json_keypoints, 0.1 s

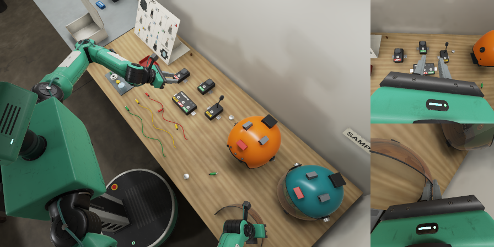R 594 -499 104, 49 -22 -84, 74 -40 54, 5. L 575 248 300, 76 0 -65, 0 -100 0, 33. Base. Camera 412 -460 1205, 10 45 -89, 89 -44 -12
{"right": {"points": [535.1, -471.9, 204.4, 585.4, -493.9, 97.0, 603.5, -503.8, 110.3]}, "left": {"points": [483.8, 247.9, 377.8, 575.1, 221.4, 300.1, 575.1, 274.2, 299.9]}, "base": [0.0, 0.0, 0.000]}

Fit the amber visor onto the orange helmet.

{"right": {"points": [535.8, -472.0, 205.9, 588.1, -495.2, 99.9, 602.8, -503.3, 110.9]}, "left": {"points": [484.2, 247.6, 378.0, 575.4, 221.0, 300.1, 575.4, 273.9, 299.9]}, "base": [-0.1, 0.0, 0.000]}
